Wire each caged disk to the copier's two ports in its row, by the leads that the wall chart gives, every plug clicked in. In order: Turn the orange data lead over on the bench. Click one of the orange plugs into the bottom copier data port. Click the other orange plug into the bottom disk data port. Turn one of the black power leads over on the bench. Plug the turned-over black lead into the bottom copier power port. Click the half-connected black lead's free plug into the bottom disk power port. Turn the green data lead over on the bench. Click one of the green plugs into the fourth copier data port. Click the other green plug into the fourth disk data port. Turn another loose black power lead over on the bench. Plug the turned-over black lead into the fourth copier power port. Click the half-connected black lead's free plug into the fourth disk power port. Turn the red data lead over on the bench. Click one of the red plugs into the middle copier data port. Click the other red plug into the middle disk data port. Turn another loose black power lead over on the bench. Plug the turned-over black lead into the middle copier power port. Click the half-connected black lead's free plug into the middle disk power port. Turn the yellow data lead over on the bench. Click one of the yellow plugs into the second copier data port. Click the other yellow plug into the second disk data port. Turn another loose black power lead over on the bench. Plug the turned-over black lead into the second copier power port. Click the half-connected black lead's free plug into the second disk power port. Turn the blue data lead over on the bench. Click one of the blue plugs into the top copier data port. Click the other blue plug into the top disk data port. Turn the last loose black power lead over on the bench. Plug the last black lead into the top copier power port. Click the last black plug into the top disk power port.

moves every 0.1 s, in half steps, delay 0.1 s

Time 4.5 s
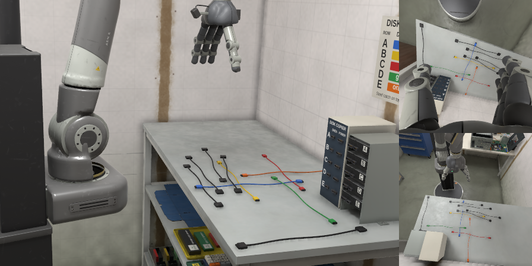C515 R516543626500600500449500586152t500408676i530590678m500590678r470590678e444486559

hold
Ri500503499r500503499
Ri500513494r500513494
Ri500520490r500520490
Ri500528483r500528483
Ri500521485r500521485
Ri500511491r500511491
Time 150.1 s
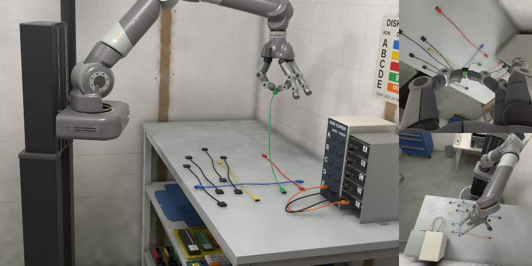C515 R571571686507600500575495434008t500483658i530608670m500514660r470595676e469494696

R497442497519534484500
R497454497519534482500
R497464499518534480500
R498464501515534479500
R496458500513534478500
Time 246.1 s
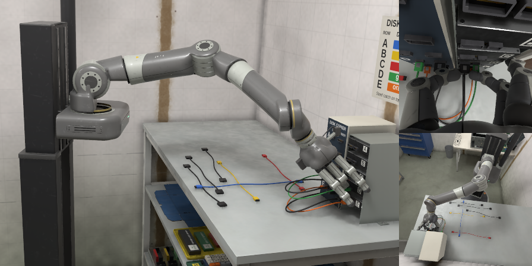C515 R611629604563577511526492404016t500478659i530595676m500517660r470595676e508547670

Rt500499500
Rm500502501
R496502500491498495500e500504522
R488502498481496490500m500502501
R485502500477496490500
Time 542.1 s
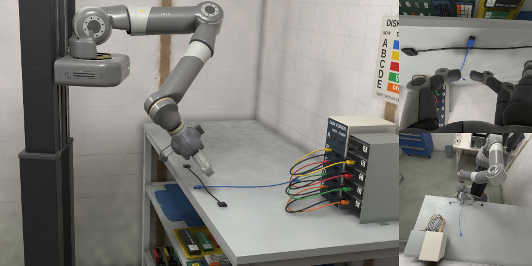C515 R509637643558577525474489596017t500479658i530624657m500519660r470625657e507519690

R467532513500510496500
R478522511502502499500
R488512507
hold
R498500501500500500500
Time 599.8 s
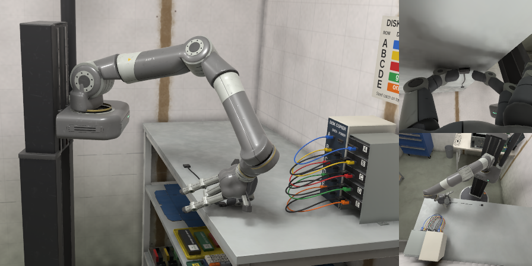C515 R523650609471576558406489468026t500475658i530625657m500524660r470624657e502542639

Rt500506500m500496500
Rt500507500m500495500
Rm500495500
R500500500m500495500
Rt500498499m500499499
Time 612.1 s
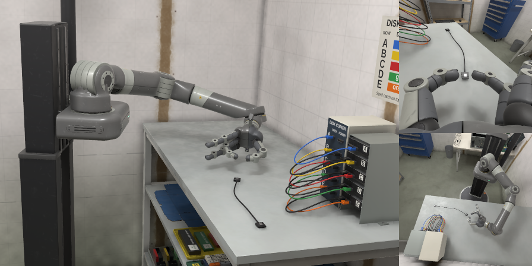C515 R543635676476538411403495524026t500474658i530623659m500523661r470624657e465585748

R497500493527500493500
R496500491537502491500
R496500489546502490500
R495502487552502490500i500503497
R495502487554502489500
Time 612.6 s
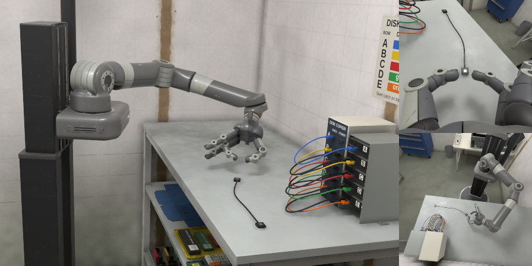C515 R542636674478566429403493523026t500474658i530623659m500523661r470624657e465565750

R497502486552502490500
R496502484552502490500
R494504485554502489500
R493504483554502489500
R495506483552502490500
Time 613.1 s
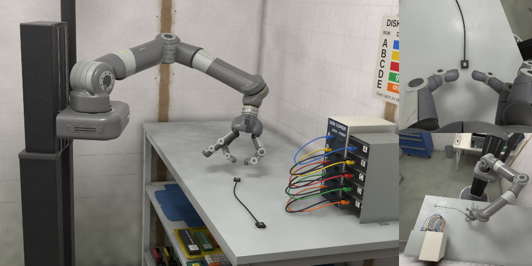C515 R541638671485594471403491521026t500474658i530622659m500523661r470624657e473539738

R495506483552502490500
R496506484555502491500
R495508483555502491500
R495508483553502492500
R494508485553502494500
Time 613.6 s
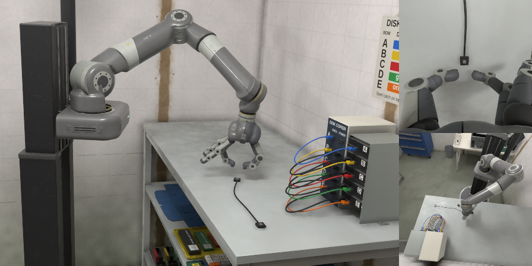C515 R540640668493598520402490518026t500474658i530622659m500523661r470624657e486521711

R494508485553502494500
R496510484551502492500
R497510486545502493500
R496506491533502495500
R495504493521502498500
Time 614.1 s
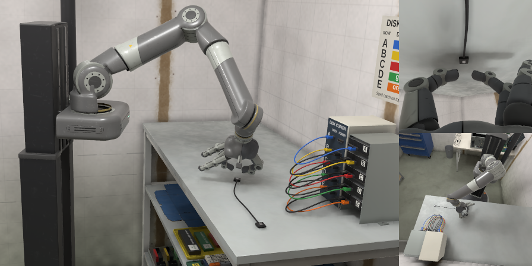C515 R539642665500581558402489515026t500474658i530622659m500523661r470624657e496520685

R497504497511500500500
R500502500504500500500
hold
hold
hold
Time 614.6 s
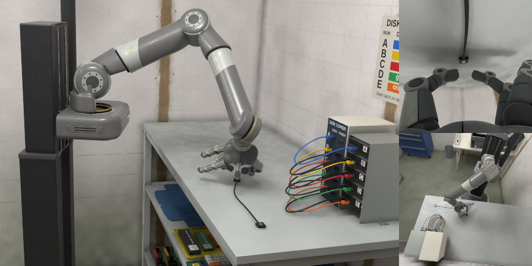C515 R539642665501575566402488515026t500474658i530622659m500523661r470624657e498522678

hold
hold
R500510500
R500520500e512520502
R501528502503500501500
R499532503
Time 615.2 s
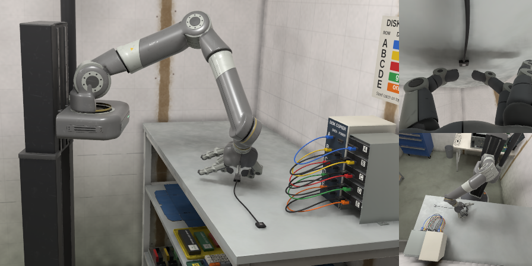C515 R539645665501575567402488514026t500474658i530622659m500523661r470624657e499524678

R500524500
R500516500
hold
hold
Rt500504500i500502498m500495499
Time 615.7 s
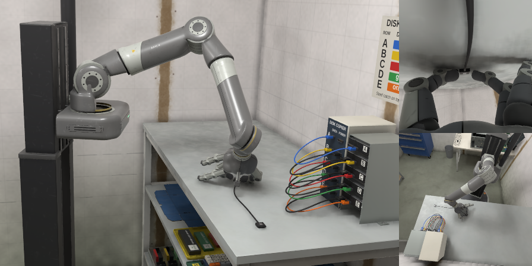C515 R539650665501574567402488514026t500474658i530622659m500523661r470624657e501529677

Rt500505500m500494499
hold
Rt500504500i500503497m500495500
Rt500499500m500499500
Rt500501499i500501499m500494497r500497503
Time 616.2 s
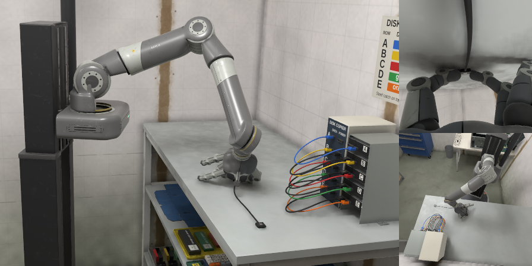C515 R539650665501574567402488514017t500478658i530621660m500519661r470624657e501528677

Rt500505496i500498502m500489493r500493506
Rt500507496i500494505m500486492r500493506
Ri500492507r500492506
Rt500509496i500491507m500486493r500492506
Ri500491507r500492506
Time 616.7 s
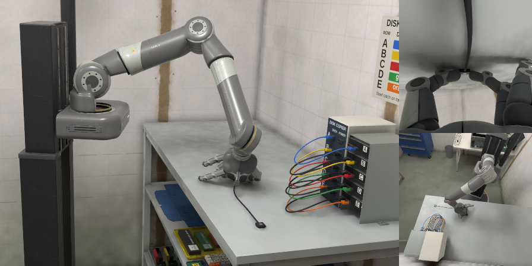C515 R539650665500574567402487514016t500478658i530617663m500517660r470615665e501528677

Ri500491506m500486493r500492505
Ri500492506r500492505
Rt500509495r500492505
R504494499i500492506r500492505
R503482497
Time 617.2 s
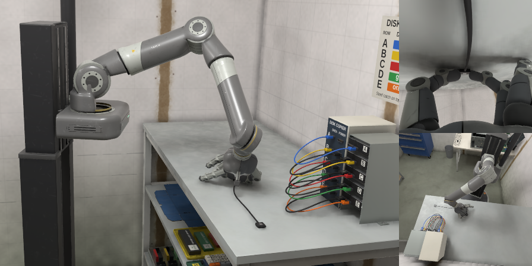C515 R539649665500574567402486514016t500478658i530614666m500517660r470603673e501528677

R507464495500502496500
R511448491501506497500
R519434484499514498500
R526424479499520498500
R531416475499526498500
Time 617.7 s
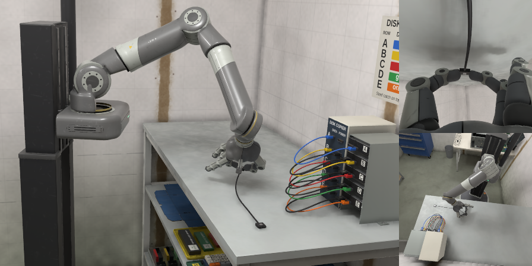C515 R543634661508575566404489524016t500478658i530608670m500517660r470599675e496518677

R532414468499528498500
R534416461499530498500
R533418454501532497500e475468503
R533420448501530497500
R534424445499530498500
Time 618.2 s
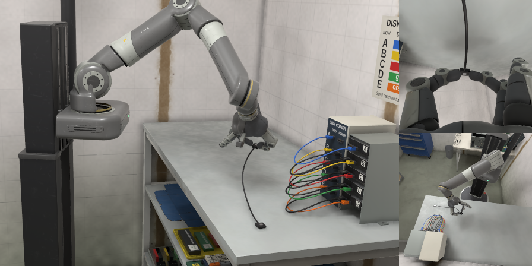C515 R552613651526575561413490549016t500478658i530608670m500517660r470599675e489509678

R538428444497532499500
R543432446497532499500
R553440450499530496500
R565450452499530496500
R574466453497532499500
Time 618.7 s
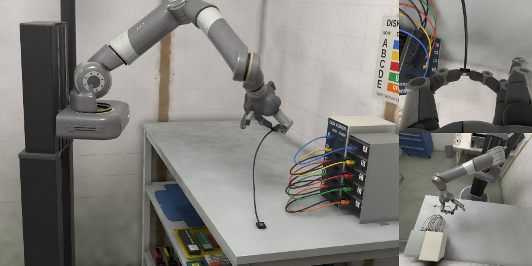C515 R567593634545575548433492574016t500478658i530608670m500517660r470599675e487506679

R582480456497532499500
R583496456497532497500
R578508453497532497500
R570518461497532497500e535556512
R565524467497528497500e530556516
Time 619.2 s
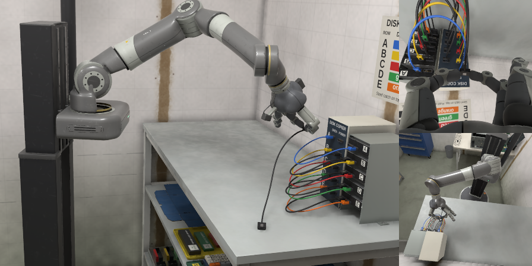C515 R587591623556576533455494589016t500478658i530608670m500517660r470599675e494515679

R557526481497522497500
R550524491499516496500
R541518501499508496500
R532516504497504499500
R521512504
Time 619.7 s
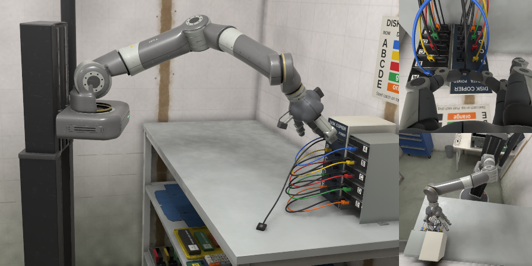C515 R602597620561576524469495595016t500478658i530608670m500517660r470599675e501528681

R514506503
hold
R501500502499500498500
hold
R500500500
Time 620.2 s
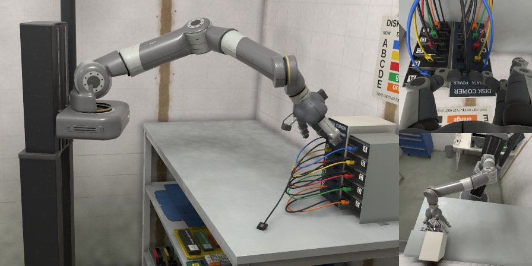C515 R604598620562575523470496595016t500478658i530608670m500517660r470599675e501529681

hold
hold
R500500500499500503500
R501498497496502506500
R505498496495502509500
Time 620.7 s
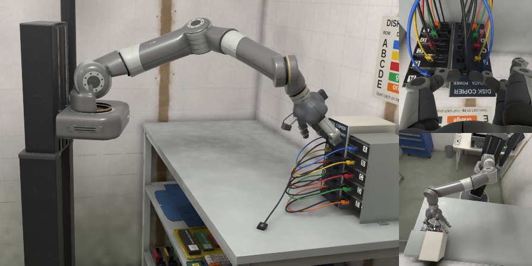C515 R604598620561576522470496595016t500478658i530608670m500517660r470599675e501529681

R505498496493502509500
R504498494492504512500
R505498496492504512500
R503498497493502509500
R501498497494502507500
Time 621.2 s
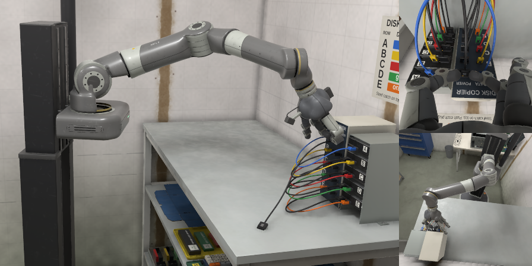C515 R605598618553584515473500596016t500478658i530608670m500517660r470599675e502532681

R501498497
Rt500508495m500488495
Rt500509495m500487494
Rm500486493r500499500
Rt500510495m500485493
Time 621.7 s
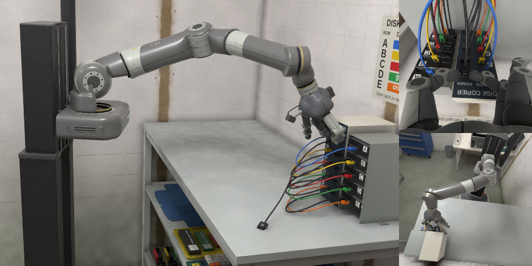C515 R605598618552585513473501596016t500478658i530608670m500517660r470600674e502533681

hold
R500500500r500497501
hold
Rr500496502
Rm500484491r500495502
hold
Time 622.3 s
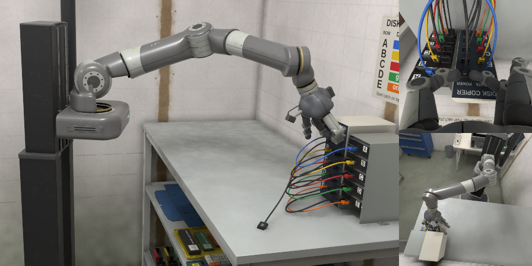C515 R605598618552585513473501596016t500479658i530608670m500518661r470598675e502533681

hold
R499500498503498503500
R501498497504498505500
R500498496504498505500
R501498497505496507500
R501498497507498506500
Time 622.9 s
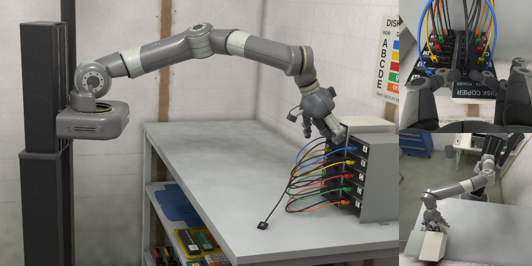C515 R605598618549586516471499596016t500479658i530608670m500518661r470598675e503533678

R501498497507498506500
R500498500
hold
hold
hold
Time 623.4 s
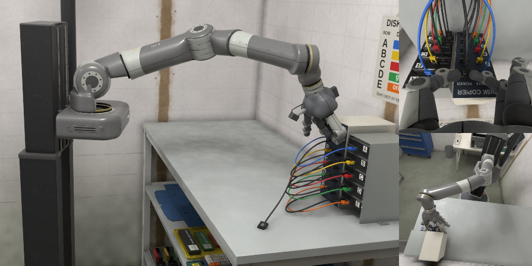C515 R605597618545587520470494595016t500479658i530608670m500518661r470597675e504534674

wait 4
R502500499
R504500499
R504500499
R504500500
R507500501
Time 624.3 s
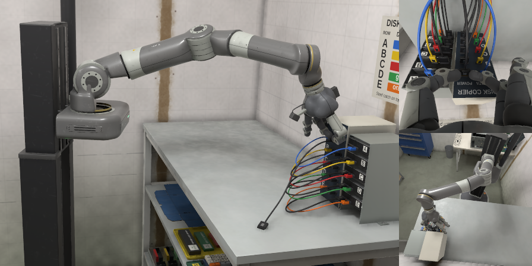C515 R606597618545587520469495595016t500479658i530608670m500518661r470598674e504534673

R507500501
R507500501
hold
R504500500e503510503
hold
